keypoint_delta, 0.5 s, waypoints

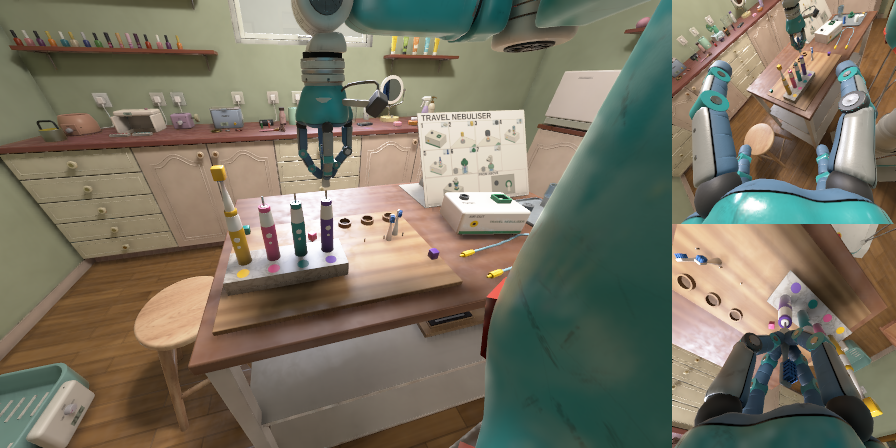R -17 134 373, 1 100 1, -99 1 -15, 5, tips 0 -8 123, 9 0 123, 0 10 124, -9 0 123. L -356 -71 -8, 49 40 78, 86 -40 -33, 126, tips 0 73 123, 73 0 123, 0 -73 123, -73 0 123. Base. Head -49 33. Camera 349, 0 55 84, 100 0 0

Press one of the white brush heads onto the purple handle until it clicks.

R502506503491500496500499496t500513493i480503487m500476483r521503486 L500500500 B500500500 E501500
